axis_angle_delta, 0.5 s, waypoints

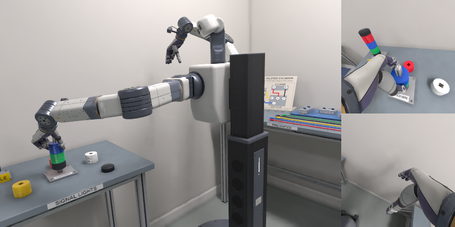R 430 -41 1260, 0 0 -100, 100 0 0, 96, tips 15 -12 123, 21 106 124, 4 106 125, -13 107 122, -28 104 102. L 332 705 948, 26 -39 -88, -84 -54 -1, 52, tips 16 -11 124, 24 -78 126, 6 -78 126, -10 -42 56, -22 -42 51. Base. Camera -720 919 1261, 77 -61 -21, -63 -77 -6

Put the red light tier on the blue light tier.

right position: 0.0 0.0 0.0; ring: 0.0 0.0 0.0
left position: 0.0 0.0 4.4; rotation: -0.20 0.97 -0.14 0.2; gripper: 7.8; thumb: 0.0 1.1 0.0; index: 0.0 -1.5 0.0; middle: 0.0 -1.6 0.0; ring: 0.0 0.2 0.6; little: 0.0 0.1 0.4
base: 0.0 0.0 0.0
